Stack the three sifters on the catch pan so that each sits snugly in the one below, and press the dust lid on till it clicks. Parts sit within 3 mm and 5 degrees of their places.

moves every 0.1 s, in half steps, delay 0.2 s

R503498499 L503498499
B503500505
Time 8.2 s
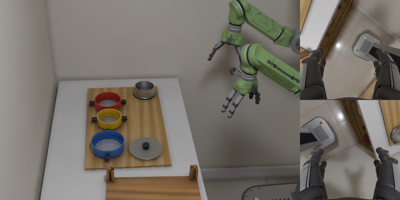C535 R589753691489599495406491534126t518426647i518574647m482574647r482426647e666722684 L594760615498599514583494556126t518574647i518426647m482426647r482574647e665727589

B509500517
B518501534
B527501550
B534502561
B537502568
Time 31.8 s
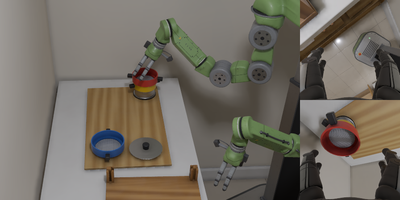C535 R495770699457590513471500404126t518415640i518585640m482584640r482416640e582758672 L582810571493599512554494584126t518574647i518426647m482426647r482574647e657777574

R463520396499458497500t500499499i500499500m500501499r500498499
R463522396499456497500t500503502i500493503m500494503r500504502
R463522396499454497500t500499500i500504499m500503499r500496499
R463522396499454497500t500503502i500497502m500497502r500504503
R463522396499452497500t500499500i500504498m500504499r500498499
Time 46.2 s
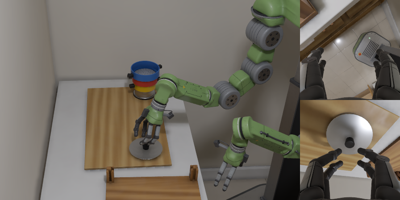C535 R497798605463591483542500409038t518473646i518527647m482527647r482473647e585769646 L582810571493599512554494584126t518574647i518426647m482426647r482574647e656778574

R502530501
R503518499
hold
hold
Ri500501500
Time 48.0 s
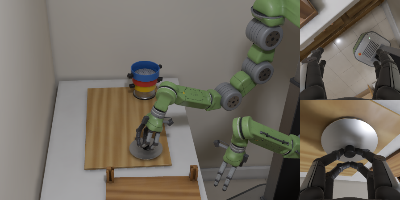C535 R497804605463592483542500409022t518480646i518519646m482506642r482494642e587771647 L582810571493599512554494584126t518574647i518426647m482426647r482574647e656778574

R501426514t500509497i500487495m500498499r500502499
R501420535500504500500t500512495i500483493m500495497r500505497
R501422563500508500500t500514495i500480492m500492496r500508496
R502436586500514500500t500516494i500477490m500490495r500511495
R501448599500520500500t500518492i500474488m500487493r500513493
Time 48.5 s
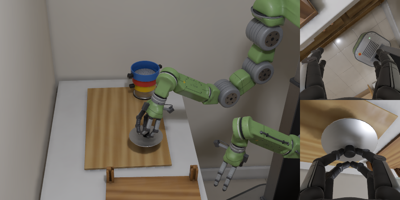C535 R497787613463591484540500408022t518481646i518519646m482506641r482494641e584766648 L582810571493599512554494584126t518574647i518426647m482426647r482574647e657778574

R501458607501526498500t500520491i500471486m500485492r500515492
R501462607501530498500
R501462607501532498500t500522491i500469485m500483491r500517491
R501464608502534501500
R502464609502534501500
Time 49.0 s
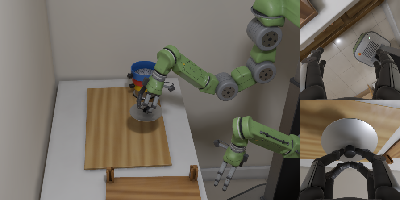C535 R496775642460591493515499401021t518481645i518519646m482505641r482495641e584762655 L582810571493599512554494584126t518574647i518426647m482426647r482574647e656778574

R502462609501534498500
R501462608501534498500
R501462607503534499500
R502462605502532501500
R501462607500532500500
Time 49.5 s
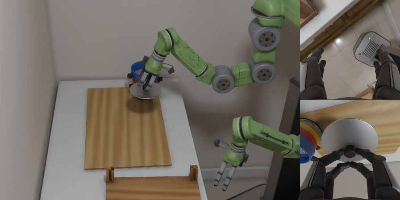C535 R496767668460591504488500401021t518482646i518519646m482505641r482495641e581757663 L582810571493599512554494584126t518574647i518426647m482426647r482574647e656778574

R501462607500528500500
R501462607503524499500
R502464605502520501500
R503468608502514501500
R503490596500508500500
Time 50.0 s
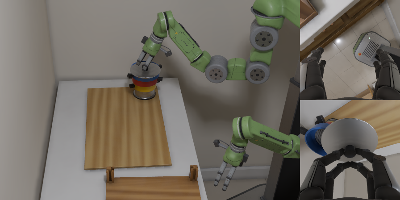C535 R495757696462592514465499406021t518482646i518519646m482505641r482495641e575750673 L581810571493599512554494584126t518574647i518426647m482426647r482574647e656778574

R501520574e498504531
R502542545
R504544518
R503532502
R504516498
